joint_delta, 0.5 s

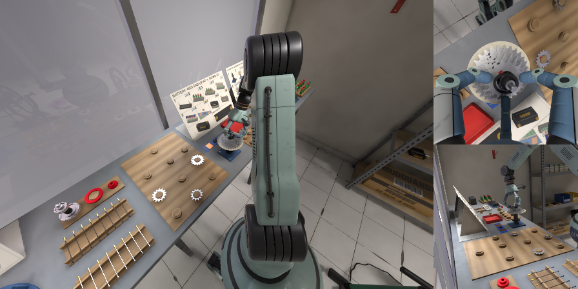R joints 53 30 95 21 68 -91, 313 -326 128, 2 37 -93, 89 41 18, 50, tips 0 -33 134, 29 17 134, -29 17 133. Torso joints 280. Base. Camera 22 149 673, 42 -52 -74, -77 -63 0

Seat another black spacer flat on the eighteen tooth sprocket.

R500501500500499500489t500505499i495497499m505497499 B500500500
